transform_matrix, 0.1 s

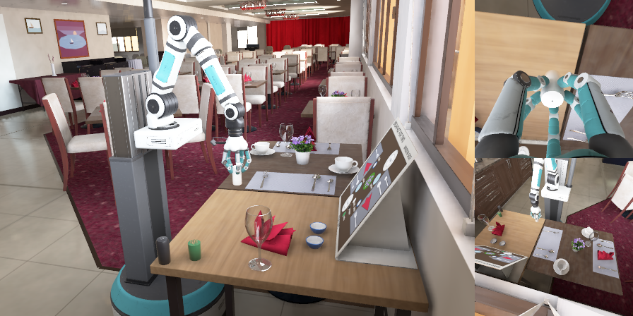R 430 -82 126, 0 -1 -100, 75 66 -1, 33, tips 0 -27 147, 23 -8 146, 14 18 147, -14 20 146, -26 -9 147. Base. Camera 885 -1552 659, -28 91 -30, 96 28 -4
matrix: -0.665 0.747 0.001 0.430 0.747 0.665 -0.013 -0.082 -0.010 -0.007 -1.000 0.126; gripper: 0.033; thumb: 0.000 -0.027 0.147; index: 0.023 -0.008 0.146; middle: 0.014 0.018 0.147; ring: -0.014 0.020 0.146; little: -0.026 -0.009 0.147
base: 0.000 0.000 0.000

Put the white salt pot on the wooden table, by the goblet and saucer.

matrix: -0.665 0.747 0.002 0.437 0.747 0.665 -0.002 -0.027 -0.003 0.000 -1.000 0.127; gripper: 0.019; thumb: 0.000 -0.016 0.142; index: 0.010 -0.003 0.140; middle: 0.002 0.004 0.138; ring: -0.006 0.008 0.140; little: -0.010 -0.004 0.140
